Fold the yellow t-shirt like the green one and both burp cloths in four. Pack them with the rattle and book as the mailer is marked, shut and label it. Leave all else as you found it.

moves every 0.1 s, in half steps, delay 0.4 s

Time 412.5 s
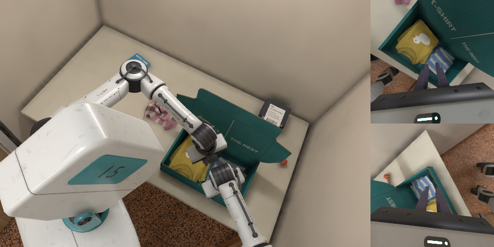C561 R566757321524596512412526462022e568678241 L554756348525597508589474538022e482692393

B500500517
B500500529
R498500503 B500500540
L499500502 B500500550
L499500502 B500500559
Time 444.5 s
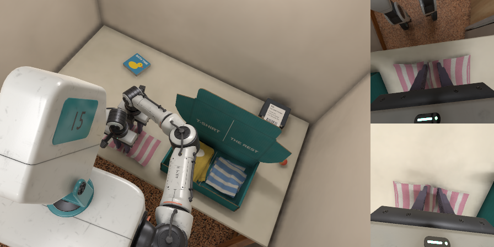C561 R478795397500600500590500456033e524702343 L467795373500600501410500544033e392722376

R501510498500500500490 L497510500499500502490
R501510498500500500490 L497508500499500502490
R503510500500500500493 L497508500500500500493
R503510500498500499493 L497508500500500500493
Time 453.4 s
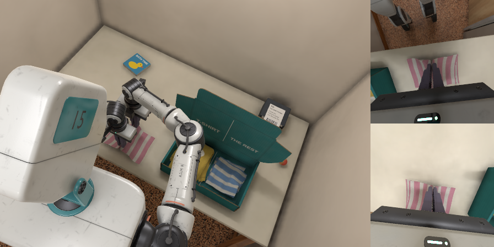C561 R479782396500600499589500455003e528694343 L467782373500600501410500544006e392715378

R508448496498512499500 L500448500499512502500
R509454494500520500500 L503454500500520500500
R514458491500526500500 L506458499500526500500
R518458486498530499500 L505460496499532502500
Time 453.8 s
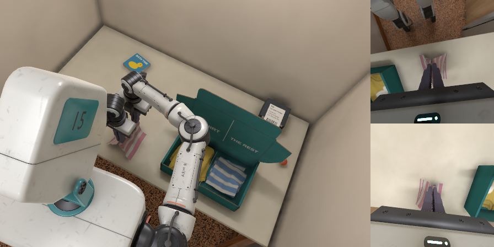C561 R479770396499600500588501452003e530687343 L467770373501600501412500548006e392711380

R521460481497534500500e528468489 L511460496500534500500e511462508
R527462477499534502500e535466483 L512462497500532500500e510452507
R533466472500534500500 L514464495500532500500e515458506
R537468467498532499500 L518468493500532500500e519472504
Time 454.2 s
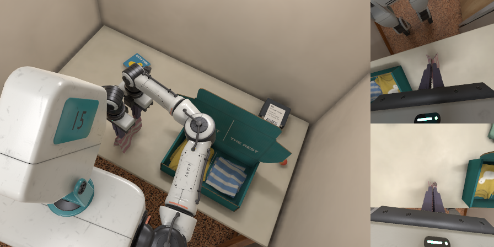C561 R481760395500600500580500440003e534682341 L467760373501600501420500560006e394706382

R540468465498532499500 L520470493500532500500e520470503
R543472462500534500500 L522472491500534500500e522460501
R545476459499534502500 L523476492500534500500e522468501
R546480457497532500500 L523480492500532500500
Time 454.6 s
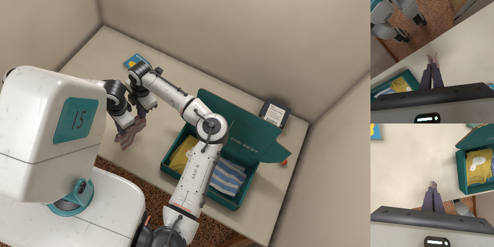C561 R488750389499600500560501420003e544674336 L470750371501600501440500580006e398696383

R539486464498526499500 L520486493500524500500
R529490477498518499500 L514490495500518500500
R515498486498510499500 L505496496
hold
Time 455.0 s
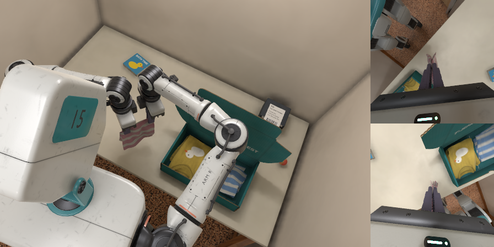C561 R497745381499600501540501408003e553669331 L475745370501600501460500592006e401690383

hold
L500500500500500500500
hold
hold
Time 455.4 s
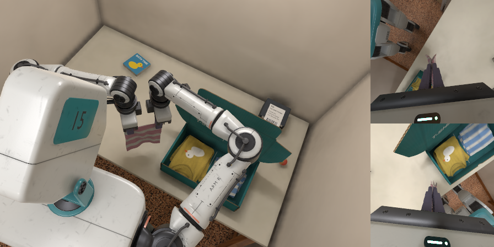C561 R503742375499600500526500404003e560668325 L478742368501600500474500596006e405688383

hold
hold
hold
hold
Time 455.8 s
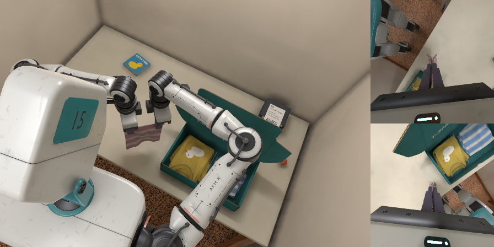C561 R503742375499600500526500404003e559668325 L478742368501600500474500596006e405688383

hold
hold
hold
hold
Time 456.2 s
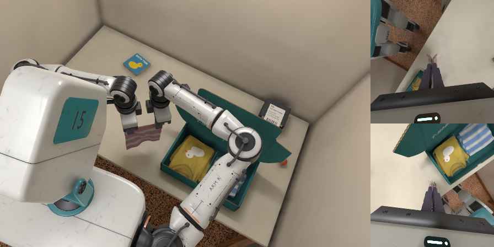C561 R503742375499600500526500404003e559668325 L478742368501600500474500596006e405688383

B500500495
B500500485
B500500474
R503498500 B500500463
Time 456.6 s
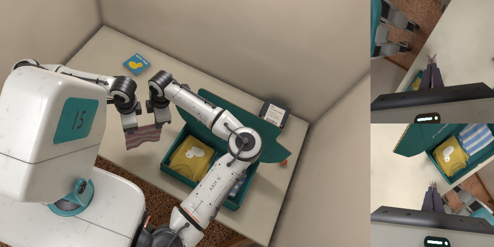C561 R503743375499600500526500404003e559668325 L478742368501600500474500596006e405689383

B500500452
R503500500 L501500498 B500500443
B500500436
B500500431
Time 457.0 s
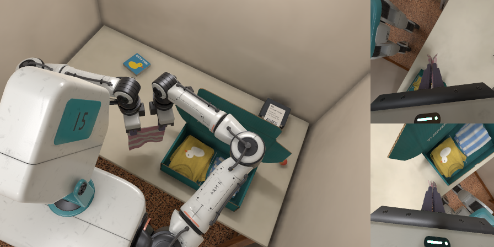C561 R508743373500600500522500402003e561668321 L482742367501600500478500597006e410689385

L500500500 B500500427
B500500425
R501500498 B500500425
B500500427
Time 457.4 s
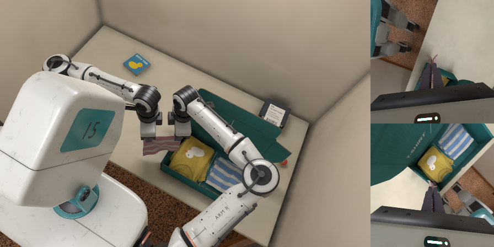C561 R526742360499600500502500400003e569668294 L500742359501600500497500600006e436689392

L500500500 B500500431
B500500437
B500500444
R499500502 B500500453
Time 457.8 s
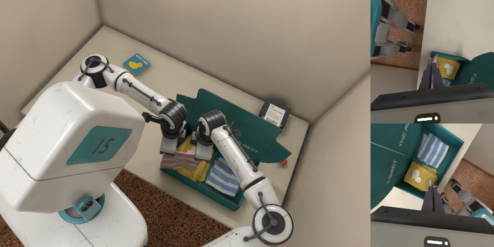C561 R542742343499600500482500402003e571668273 L516742348501600500518500598006e457689392

B500500463
L499500502 B500500474
B500500486
R499500502 L498500503
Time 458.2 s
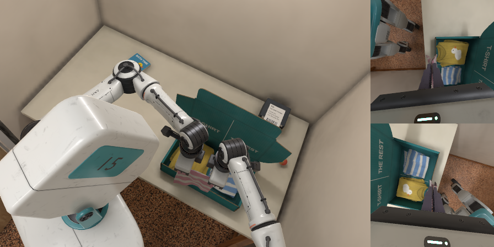C561 R555742321499600501461500408003e567668245 L530742332501600500539500592006e484688388

hold
hold
hold
hold
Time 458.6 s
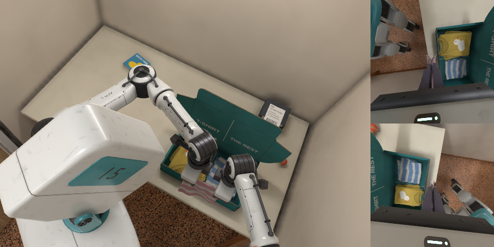C561 R558742314499600500455500411003e566668240 L534742326501600500545500589006e490689386

R500500500
hold
hold
hold
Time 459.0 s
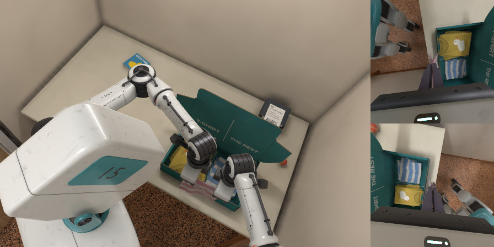C561 R557743315499600500455500411003e566668240 L534742327501600500545500589006e489689386

hold
R517498510504500498500 L517498510504500498500
R536494522508502496500 L535494523508500496500
R554494535511502496500 L554494535511502496500
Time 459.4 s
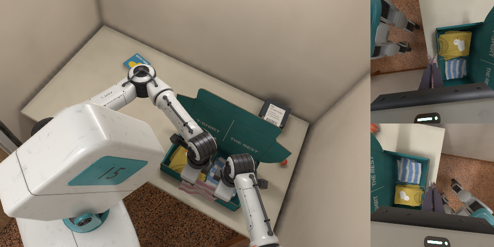C561 R557743315499600500455500411003e566668240 L534742327501600500545500589006e489689386

R567496544513502492500 L567494544515502493500
R569496548517502490500e500506510 L569496551516502492500
R565496550517502490500e499504512 L566496551517502490500
R562498553517502490500e499508519 L562498553517502490500
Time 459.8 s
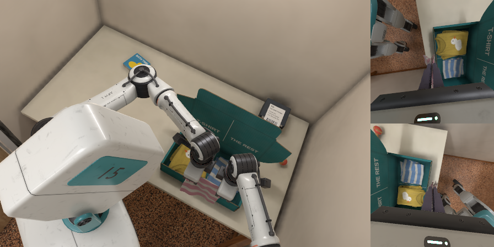C561 R563742318501600504455504411003e566669241 L539742330503600504545495589006e491687385

R557500557518502489500 L559500558517502490500
R558504560518502489500 L558504563518502489500
R557510562521502488500 L557510564519502487500
R552516561521502488500 L554514562519502487500
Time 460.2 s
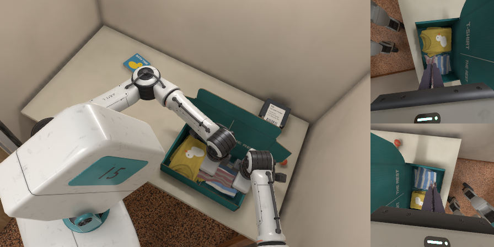C561 R576741327506599514454515412003e566671243 L552741340507599514546484588006e493685382

R546518556521502488500 L547518557521502488500e505500494
R534522545517502490500 L536524546517502490500e502502497
R524528535514500491500 L524528535513500492500
R516536529512500494500 L516538529510500493500
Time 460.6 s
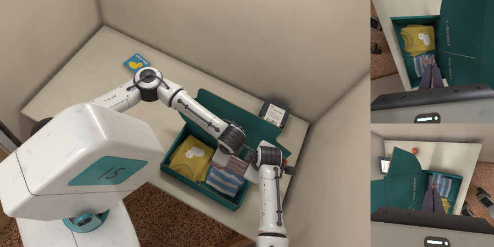C561 R589742341514595527455531416003e565675248 L565742353515595527545469584006e495684380

R511544523511500496500e501526508 L513546522509500494500
R507542515508500496500e501518506 L508542516508500496500
R505532506 L505530506
R502516501 L500516500
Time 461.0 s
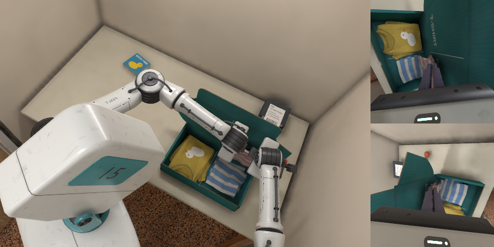C561 R597747351521590539457544421003e565681252 L573747364521590538543456579006e496685379

R500504500501500498500 L500506500501500498500
hold
hold
hold
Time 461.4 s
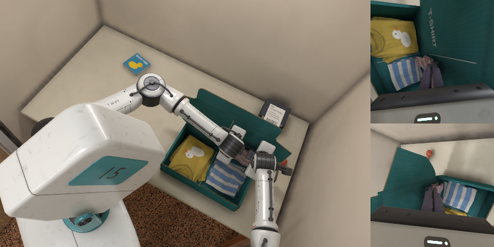C561 R598756355523587544458549424003e565685253 L575756367524587543542451576006e496689378

hold
hold
hold
hold
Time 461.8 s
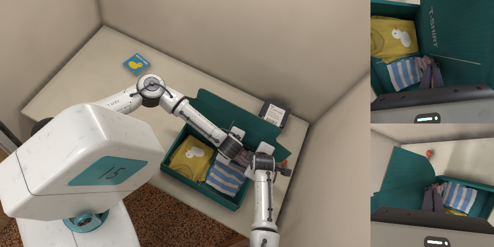C561 R598757355523587544459550424003e565686253 L575757367525586544541450576006e496690378

hold
hold
hold
hold
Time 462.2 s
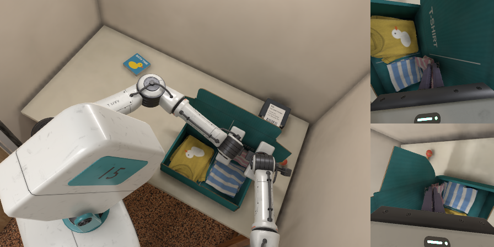C561 R598757355523587544459550424003e565686253 L575757367525587544541450576006e496690379

hold
R500502500
R500510500 L500508500
R500518500 L498518499
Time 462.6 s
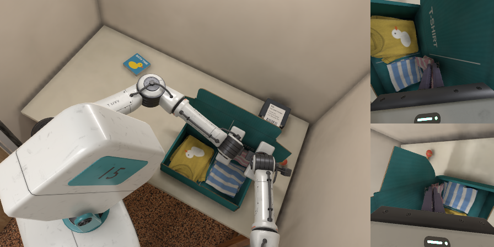C561 R598757355523587544459550424003e565686253 L575757367525587544541450576006e496690379

R500526497 L498528496
R498530493 L498530493
R494526488 L494526488
R489520482499500502500 L489520482499500502500
R486516475 L485516474497500500500
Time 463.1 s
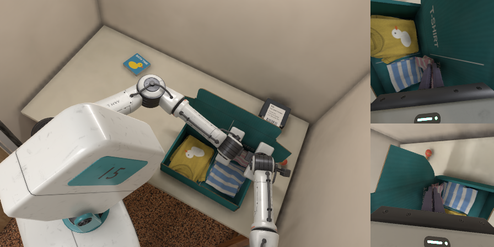C561 R598759354523587544459550424003e565687253 L575759367525587544541450576006e496692378

R484514468499500502500 L483514470497500500500
R482512467 L484512468
R482512467 L482512467
R484518468e507494473 L482518467499500502500
